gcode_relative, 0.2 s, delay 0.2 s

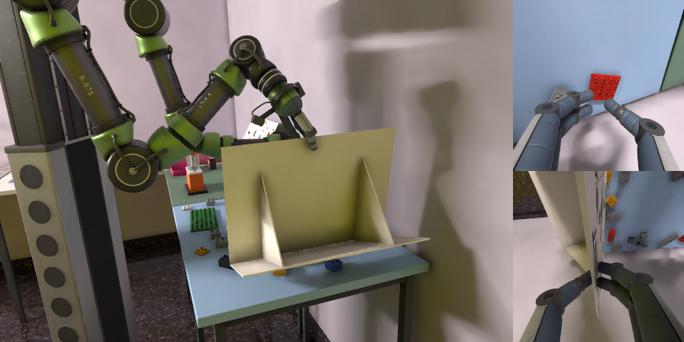R 558 -62 336, 44 22 -87, -45 89 0, 0, tips 0 -11 144, 12 6 146, -12 3 144. L 518 461 71, 19 31 -93, -15 95 28, 15, tips 0 17 146, 12 -15 146, -12 -15 146. Base. Camera 569 -863 492, -16 95 -26, 99 15 -6

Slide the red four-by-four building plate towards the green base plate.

T2 G91 G1 X3.8 Y6.6 Z-2.3 A1.0 B0.3 C-0.3 S15.6
